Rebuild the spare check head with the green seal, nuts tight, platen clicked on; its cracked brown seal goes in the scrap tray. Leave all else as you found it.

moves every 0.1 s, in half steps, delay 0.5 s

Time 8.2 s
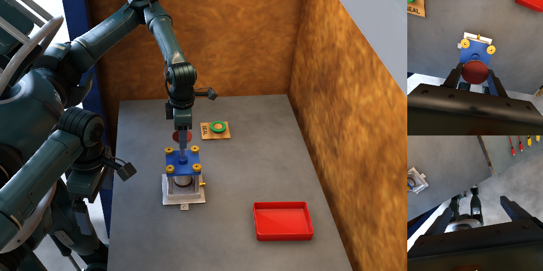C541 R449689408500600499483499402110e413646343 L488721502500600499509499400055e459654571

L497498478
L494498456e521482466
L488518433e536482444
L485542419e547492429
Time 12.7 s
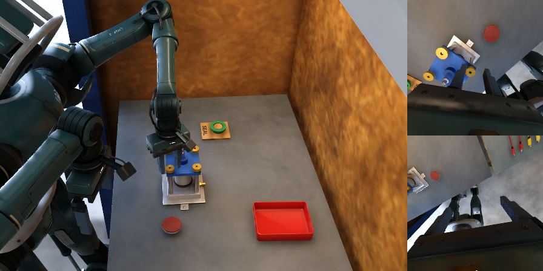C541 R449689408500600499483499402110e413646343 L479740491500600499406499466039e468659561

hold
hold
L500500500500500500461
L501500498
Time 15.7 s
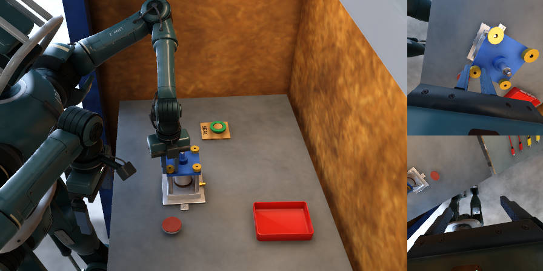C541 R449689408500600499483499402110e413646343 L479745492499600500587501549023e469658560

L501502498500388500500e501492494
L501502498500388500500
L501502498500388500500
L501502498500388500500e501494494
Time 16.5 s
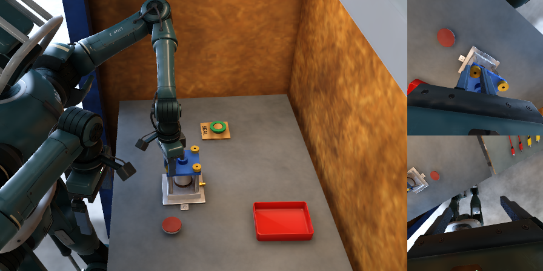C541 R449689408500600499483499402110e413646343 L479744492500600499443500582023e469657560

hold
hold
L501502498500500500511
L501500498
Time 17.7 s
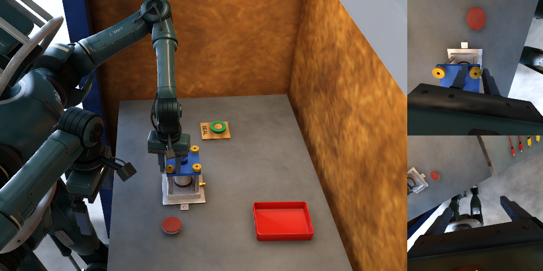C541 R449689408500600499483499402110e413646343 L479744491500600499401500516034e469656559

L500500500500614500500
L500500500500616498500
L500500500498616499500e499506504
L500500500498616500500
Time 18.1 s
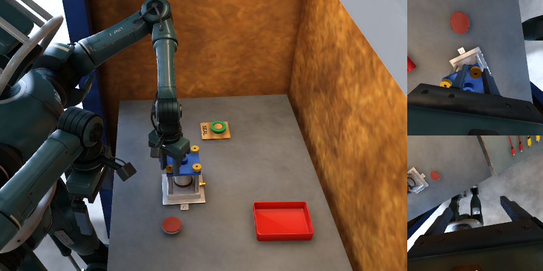C541 R449689408500600499483499402110e413646343 L479744491499600499439500579034e469658559

L500500500500614500500
L500500500500614500500e500504502
L500500500500616500500
L500500500500616500500
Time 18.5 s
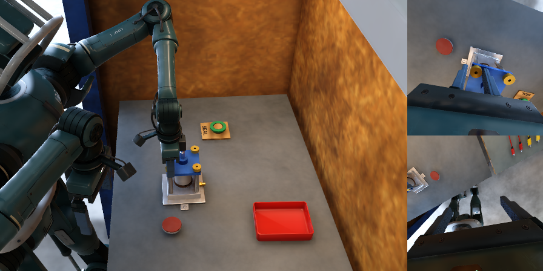C541 R449689408500600499483499402110e413646343 L479744491500600500509500600034e469659560

L500500500498616500500e499504502
L500500500498616500500
L500500500500616498500
L500500500500614498500e500502502
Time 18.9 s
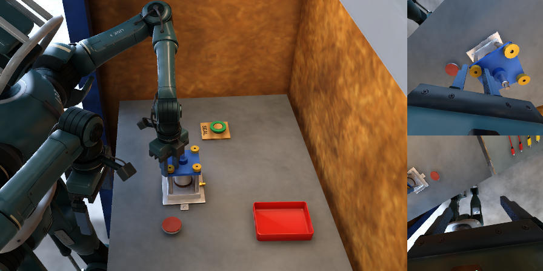C541 R449689408500600499483499402110e413646343 L479744491499600500587501550034e469660560

L500500500500614500500
L500500500500616500500
L500500500500616500500e500502500
L500500500500616500500
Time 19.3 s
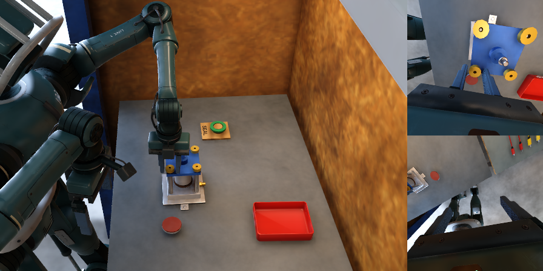C541 R449689408500600499483499402110e413646343 L479744491499600499597501477034e469661561

L500500500500608500500
L500500500500568500500
hold
L500500500500504500500
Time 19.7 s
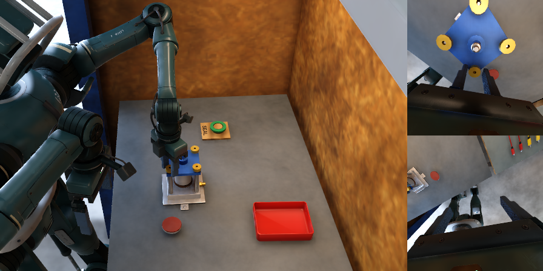C541 R449689408500600499483499402110e413646343 L479744491499600499546500411034e469662561

hold
hold
L500500502500498500466
hold
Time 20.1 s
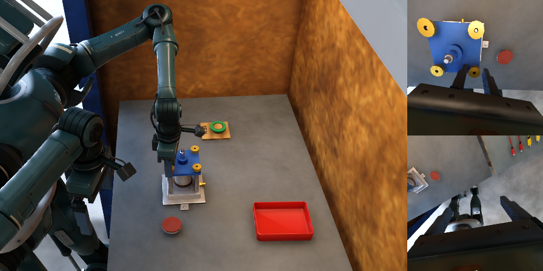C541 R449689408500600499483499402110e413646343 L479744491500600500486499401034e469663561

L500500500
hold
L500500498500492500500
L500500498500454500500e500496500
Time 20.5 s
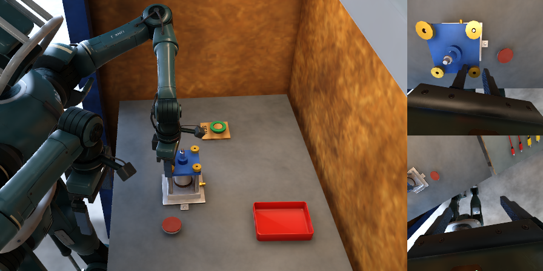C541 R449689408500600499483499402110e413646343 L479744491499600499485499401033e469663562

L500500498500410500500
L500500498500388500500e501490494
L500500498500384500500
L500500498500384500500
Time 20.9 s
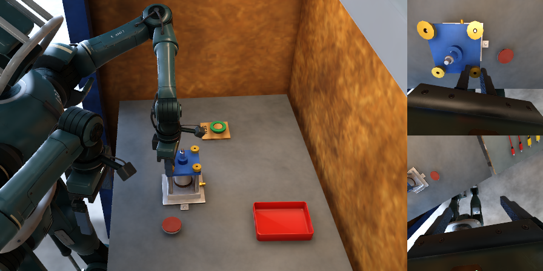C541 R449689408500600499483499402110e413646343 L479744492499600500487500401023e469663562

L501500498500384500500e501496496
L501500496500384500500
L501500496500384500500
L501500496500384502500e501494496
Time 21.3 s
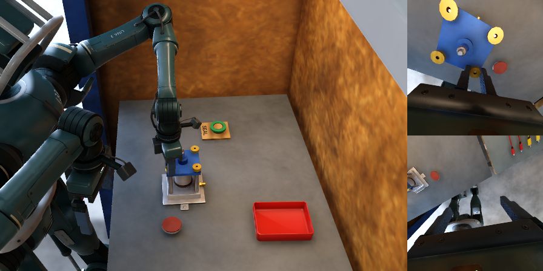C541 R449689408500600499483499402110e413646343 L479744492500600500549500413023e469661561

L501500496500384502500
L501500496500382500500
L501500496500382500500e501492496
L501500496500384500500
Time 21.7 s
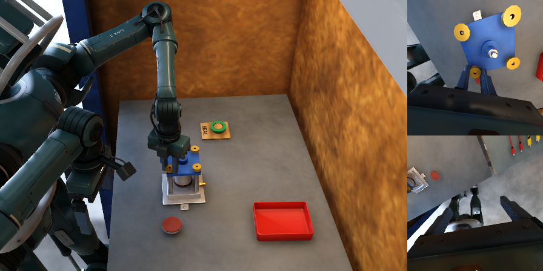C541 R449689408500600499483499402110e413646343 L479744492500600499598500480023e469661561

L501502496500384500500
L501502498500384500500e501492496
L501502498500384500500
L501502498500384500500
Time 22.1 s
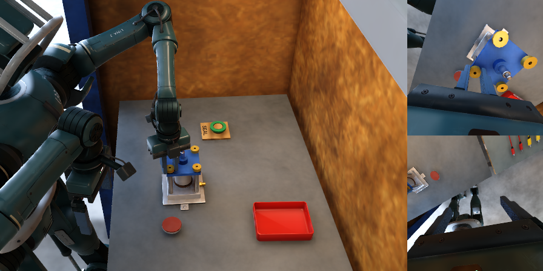C541 R449689408500600499483499402110e413646343 L479744492499600500579501561023e469659560

L501502498500384500500e501494494
L501502498500384500500
L501502498500384502500e501492494
L501502498500384502500
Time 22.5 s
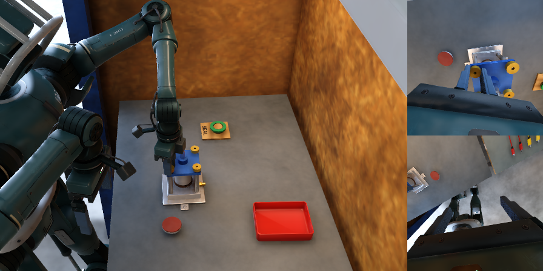C541 R449689408500600499483499402110e413646343 L479744492499600499506501600023e469658560

L501502498500390502500
L501502498500430500500
L501502498500474500500
hold
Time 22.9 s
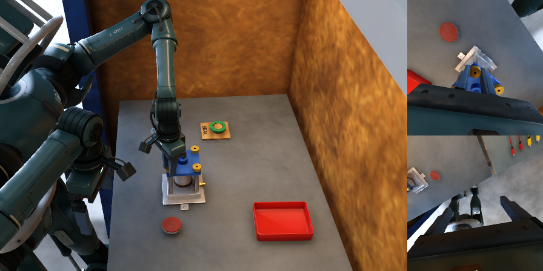C541 R449689408500600499483499402110e413646343 L479744492500600499429500570023e469657559

hold
L501502498500500502511
hold
L500500500500500500500
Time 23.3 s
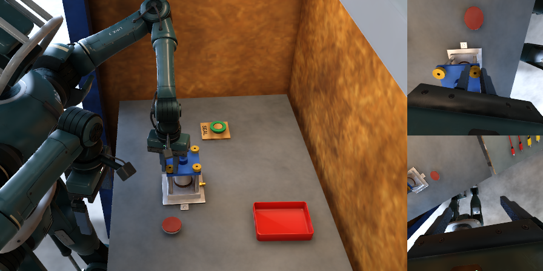C541 R449689408500600499483499402110e413646343 L479744492500600499401500515023e469656559

hold
L500498500500508500500
L500500500500548500500e501498496
L500500500500590500500
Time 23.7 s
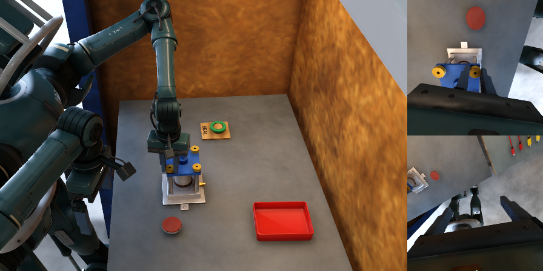C541 R449689408500600499483499402110e413646343 L479744491499600499401499514033e469656559

L500500500500610500500
L500500500500614500500e501506504
L500500500498616499500
L500500500498616499500
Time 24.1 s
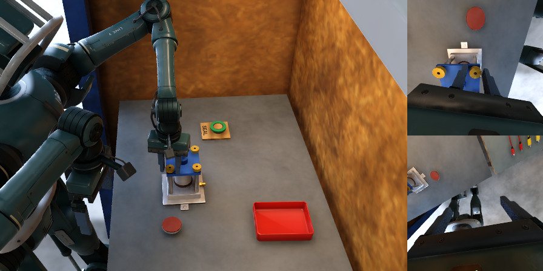C541 R449689408500600499483499402110e413646343 L479744491499600499404499528034e469656559

L500502500500616500500e500504502
L500500500500616500500
L500500500500616500500
L500500500500616498500e500504502
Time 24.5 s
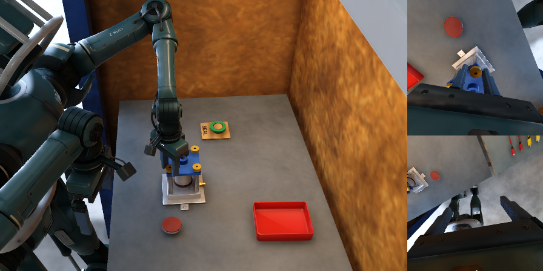C541 R449689408500600499483499402110e413646343 L479744491499600499447500585034e469658560

L500500502500616498500
L500500500500616500500
L500500500500614500500e500504502
L500500500498614500500
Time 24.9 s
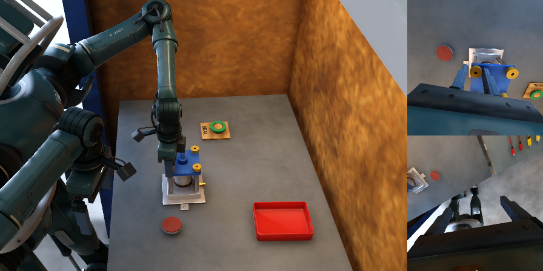C541 R449689407500600499483499402110e413646343 L479744491499600499530501595034e469659560

L500500500498616500500
L500500500500616500500e500502500
L500500500500616500500
L500500500500616500500
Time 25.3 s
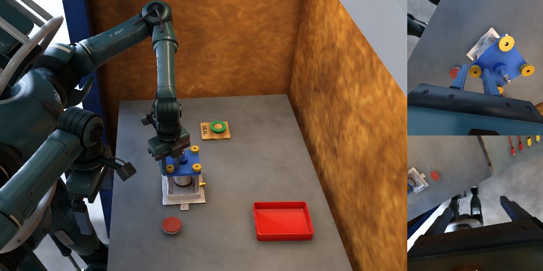C541 R449689408500600499483499402110e413646343 L479744491500600500595501530034e469660560

L500500500500616500500e500502502
L500500500500614500500
L500500500500614500500
L500500500498608500500e499504504
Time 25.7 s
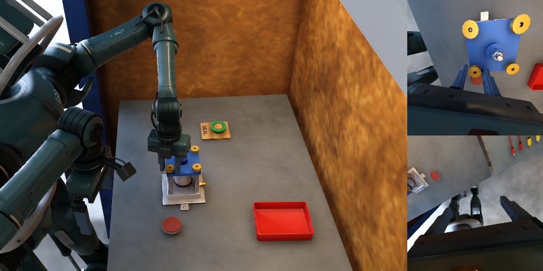C541 R449689408500600499483499402110e413646343 L479744491499600499590500457034e469661561

L500500500498568500500
L500500500500524500500
hold
L500500500500500500500
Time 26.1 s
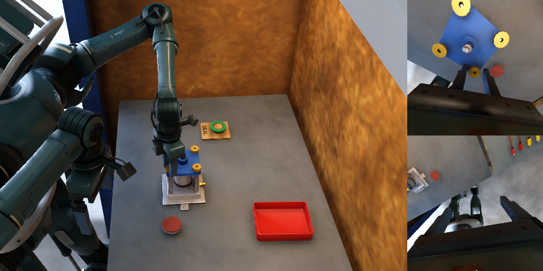C541 R449689408500600499483499402110e413646343 L479744491499600500527500404034e469662561

hold
L500500500500500500466
hold
hold
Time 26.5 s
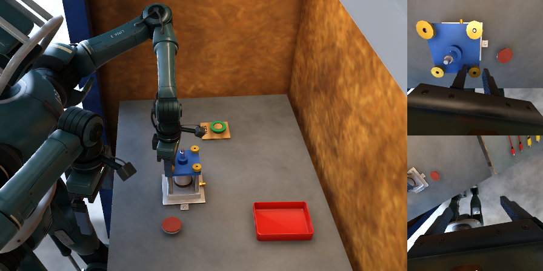C541 R449689408500600499483499402110e413646343 L479744491499600499486499401034e469662561

hold
L501500498500492500500
L501500498500452500500
L501500498500410500500e500494498
L501500498500388500500
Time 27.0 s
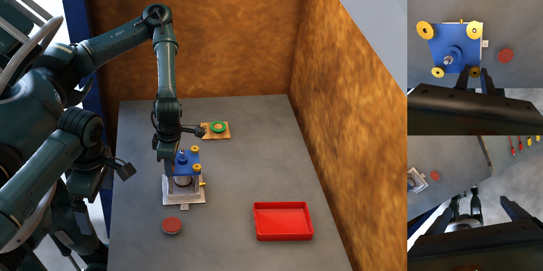C541 R449689408500600499483499402110e413646343 L479744492499600500486499401024e469662562

L501500498500384500500
L501500498500382500500e501494496
L501500498500382500500
L501500498502384500500
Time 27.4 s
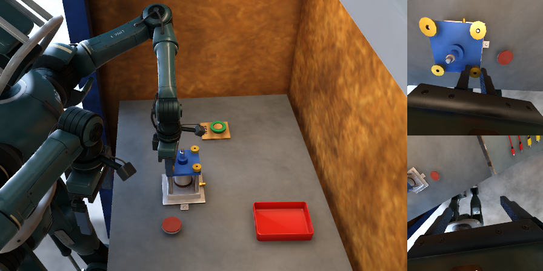C541 R449689408500600499483499402110e413646343 L479744492499600500509500400023e469662561

L501500498502384500500e503494493
L501500496500384500500
L501500496500382500500e501492494
L501500496500382500500
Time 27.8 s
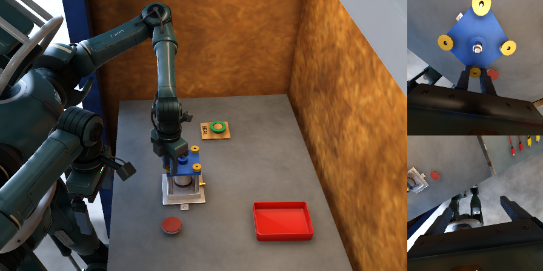C541 R449689408500600499483499401110e413646343 L479744492499600499587500450023e469661561

L501500498500382502500
L501500498500384502500e501492496
L501500498500384500500
L501502498500384500500
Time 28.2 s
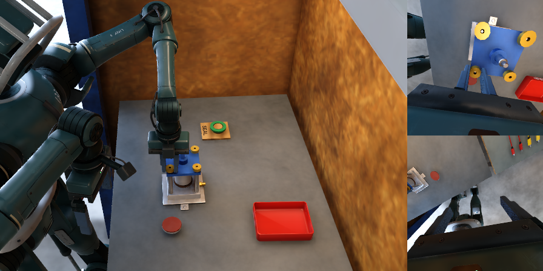C541 R449689408500600499483499402110e413646343 L479744492500600499598501522023e469660561

L501502498500382500500e501494494
L501502498500382500500
L501502498500384500500
L501502498500384502500e503492493
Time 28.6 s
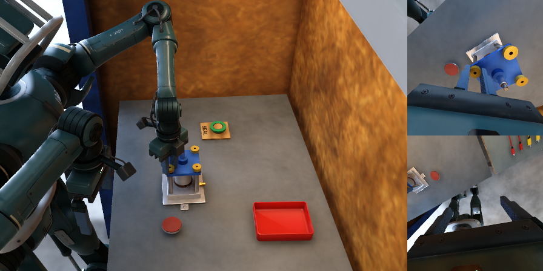C541 R449688408500600499483499402110e413646343 L479744492499600499547501588023e469659560

L501502498500382502500
L501502498500382500500
L501502498500392502500e501492494
L501502498500430502500
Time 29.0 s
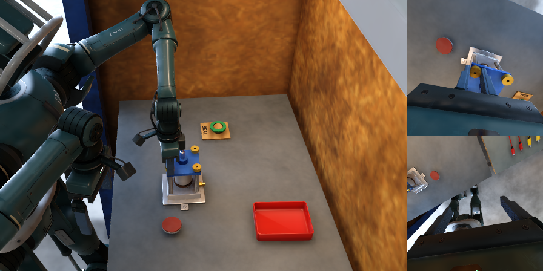C541 R449689408500600499483499402110e413646343 L479744492500600499454501589023e468658560

hold
hold
hold
hold
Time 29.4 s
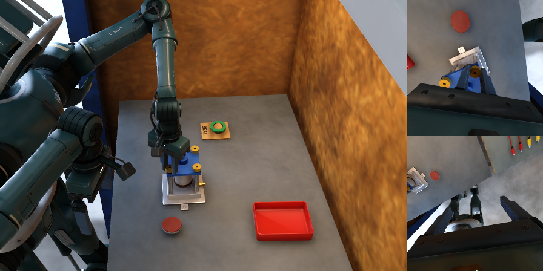C541 R449689408500600499483499402110e413646343 L479744492500600499406500534023e469656559

L501502498500498500511
L501500498
hold
hold
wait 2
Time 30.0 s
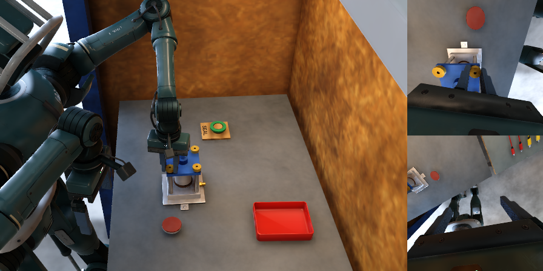C541 R449689408500600499483499402110e413646343 L479744492500600499401500514023e469655559

hold
hold
L500500500500526500500
L500500500500572500500
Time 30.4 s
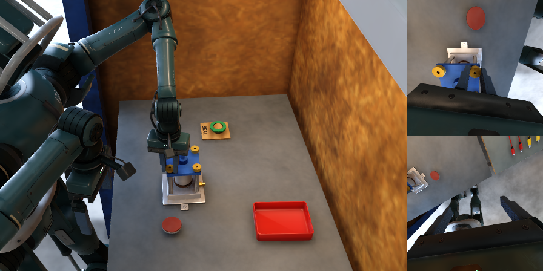C541 R449689408500600499483499402110e413646343 L479744491500600499401500514034e469655559

L500500500500604500500
L500500500500614500500e500506502
L500500500500616500500
L500500500500616500500
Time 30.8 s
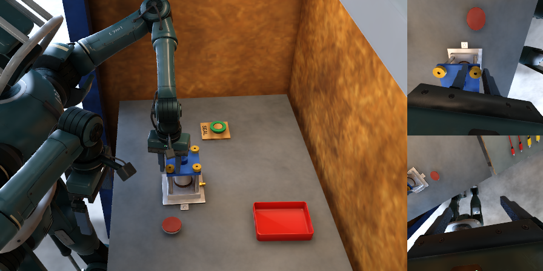C541 R449689408500600499483499402110e413646343 L479744491500600499404500528034e469656559

L500500500498614500500e499504504
L500500500498614500500
L500500500500616498500
L500500500500616498500e499504506
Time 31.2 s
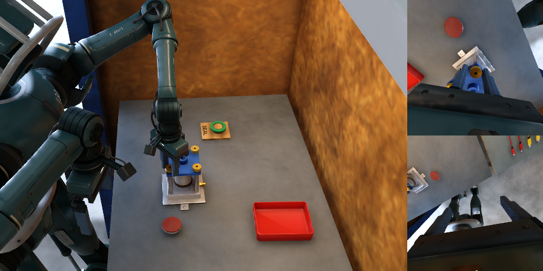C541 R449689408500600499483499402110e413646343 L479744491499600500457500590034e469657559

L500500502500616500500
L500500500500616500500
L500500500498616500500e500506500
L500500500498616500500
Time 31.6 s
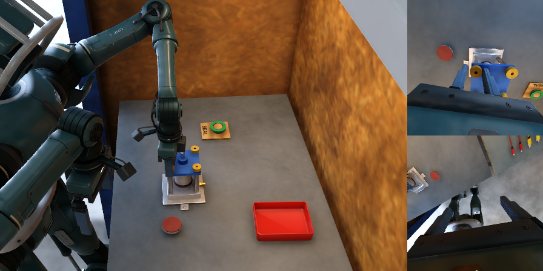C541 R449689408500600499483499402110e413646343 L479744491499600499530501596034e469659560

L500500500500614500500
L500502500500614500500e500500502
L500500500500616500500
L500500500500616498500
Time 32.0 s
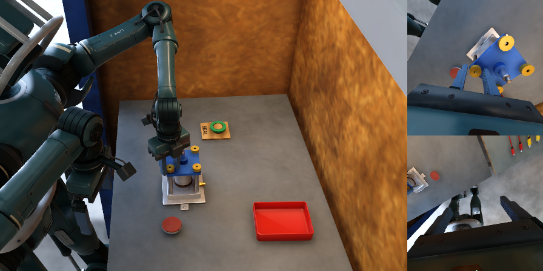C541 R449689408500600499483499402110e413646343 L479744491499600499592501540034e469660561

L500500500498616500500
L500500500498616500500e499502502
L500500500500616500500
L500500500500616500500
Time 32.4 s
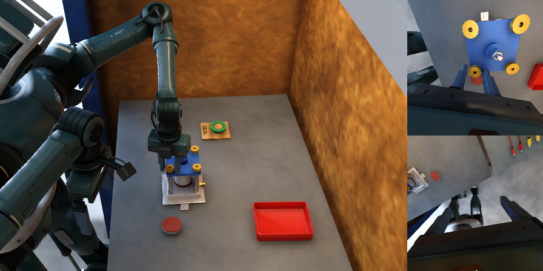C541 R449689408500600499483499402110e413646343 L479744491499600500585500448034e469661561

L500500500500590500500
L500500502500544500500
L500500500
hold
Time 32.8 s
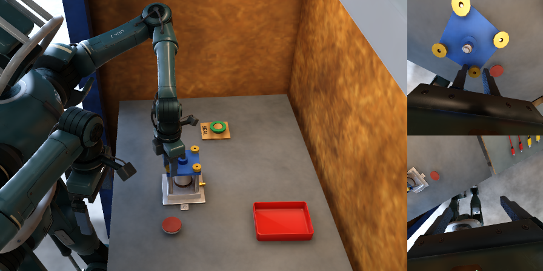C541 R449689408500600499483499402110e413646343 L479744491499600499526499404034e469662561

hold
L500500500500498500466
hold
hold
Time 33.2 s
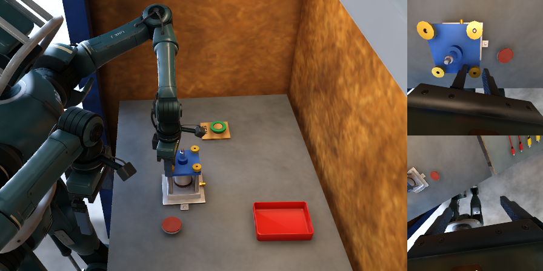C541 R449689408500600499483499402110e413646343 L479744491499600499485499401034e469663562

hold
hold
hold
L500498498
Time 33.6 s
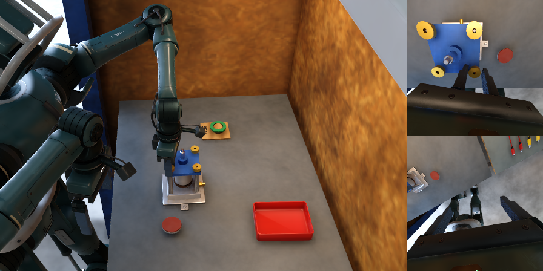C541 R449689408500600499483499402110e413646343 L479744492499600500486500401024e469663562

L500492498
L500490498500476500500e498490500
L500490498500430498500e498486499
L500490498500396500500e498488499
L500490498500386500500e498490499
L500490498500384500500e498490499
L501490498500384500500e499492496
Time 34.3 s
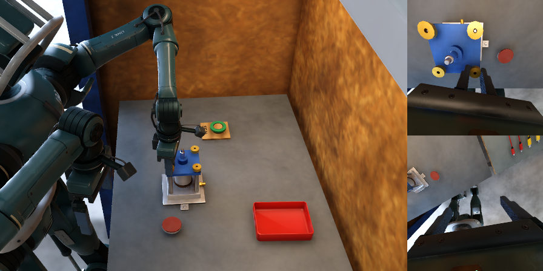C541 R449689408500600499483499402110e413646343 L479744492499600500488500401023e469663562

L501490498500384500500e499494496
L501490496500384500500e499490496
L501490496500384500500e499490496
L501490496500384500500e499490496
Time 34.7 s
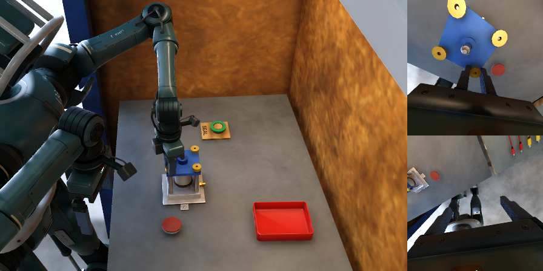C541 R449689408500600499483499402110e413646343 L479744492499600499558500419023e469661561

L501490496500386500500e499490496
L501492496500386502500e499490496
L501492496500384502500e499490496
L501492498500384500500e498490499
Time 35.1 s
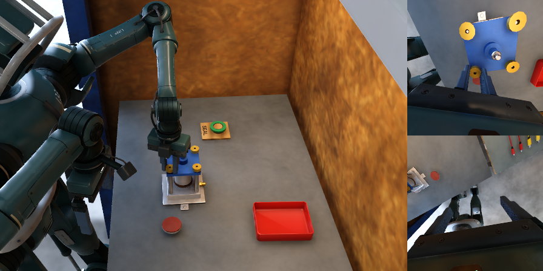C541 R449689408500600499483499402110e413646343 L479744492499600499600501491023e469660561

L501492498500384500500e499490494
L501492498500384500500e499490494
L503492497500384500500e499490494
L501492498500384500500
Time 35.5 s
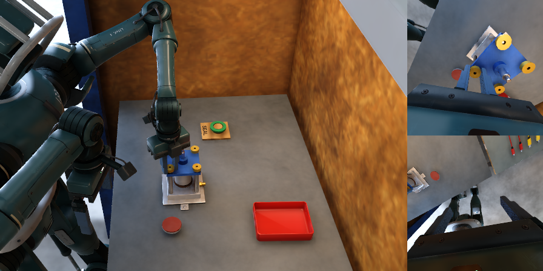C541 R449689408500600499483499402110e413646343 L479744492499600499564501577023e469658560

L501492498500384500500
L501492498500384502500e499488494
L501494498500384502500e499486494
L502500500502384500500
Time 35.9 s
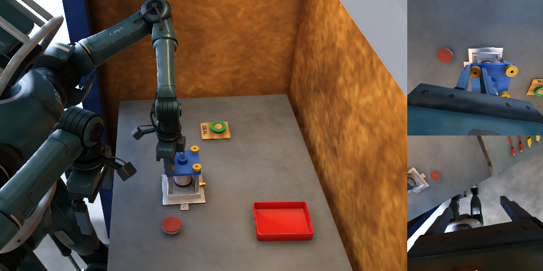C541 R449689408500600499483499402110e413646343 L479744492499600499495501600023e468657559

L500500500500410500500
L500502500500456500500
hold
hold
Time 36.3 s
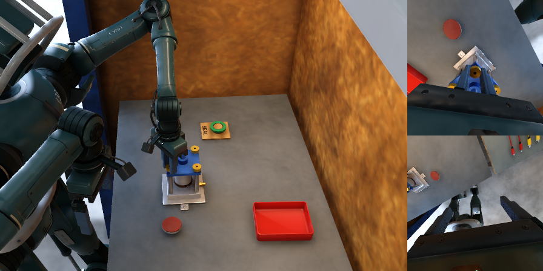C541 R449689408500600499483499402110e413646343 L479743491499600499415500552023e468655559

L500488498500510500500
L500474498500526500500
L500454500500562500500
L498440500500596500500e481480517
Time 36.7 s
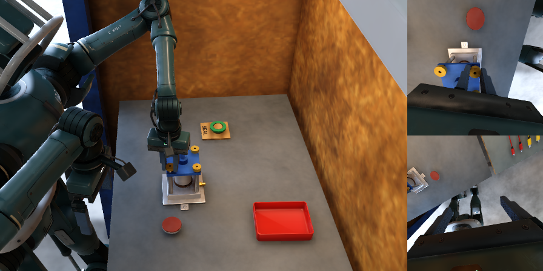C541 R449689408500600499483499402110e413646343 L479743492500600499401500514023e468654558

L496426499500610500500
L494418493500612500500
L492428485500614500500
L487450478500614500500
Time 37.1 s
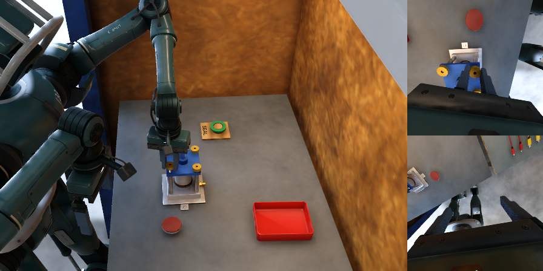C541 R449689407500600499483499402110e413646343 L479737491500600499407500536023e467653560

L483488471500614500500e515502478
L480522466500614500500e526512469
L477552464500614500500e533526466
L478570466500614500500e536538463
